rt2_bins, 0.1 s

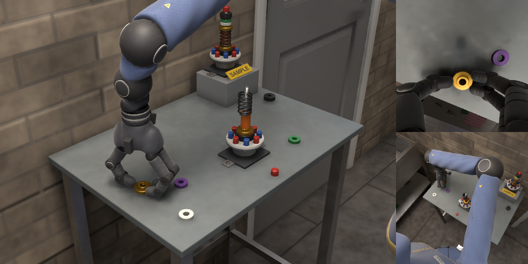R 655 317 8, 0 -1 -100, -94 -34 0, 32, tips 0 -28 158, 15 26 160, -15 26 160. Camera -57 929 686, 57 -65 -50, -75 -66 -1

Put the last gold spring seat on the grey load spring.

0 128 128 128 128 128 128 227 128 128 128 128 128 128 128 128 128
